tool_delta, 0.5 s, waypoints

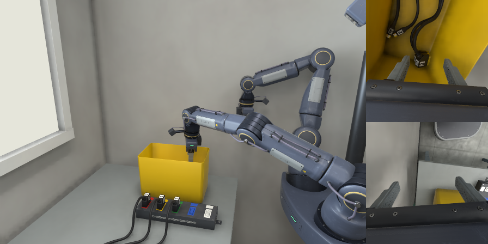R 294 398 1205, 0 100 0, -4 0 -100, 110. L 29 503 1128, -4 97 24, -2 -24 97, 66. Camera 673, 0 28 96, 100 1 0

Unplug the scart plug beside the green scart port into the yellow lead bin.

R500500500500500500500 L521484413502505457500
